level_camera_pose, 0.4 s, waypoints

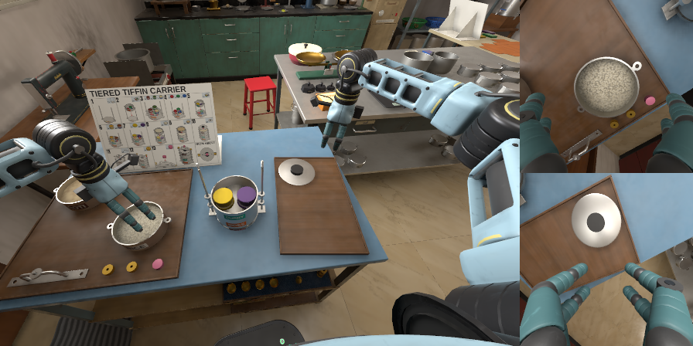R 230 407 508, 0 100 0, 39 0 92, 49, tips 19 -32 131, 19 33 131, -19 32 131, -19 -32 131. L -349 452 282, 0 100 0, 84 0 -55, 112, tips 19 82 121, 19 -84 120, -19 -84 120, -19 84 120. Base. Head -15 48. Camera 581, 0 75 67, 100 0 0
R557602377500600500539500592049t500500500i500500500m500500500r500500500 L413613320500600500584500445112t500500500i500500500m500500500r500500500 B500500500 E500500

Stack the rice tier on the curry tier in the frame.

Rt500501500i500499499 L413617320t500502498i500499500m500499500 E503499
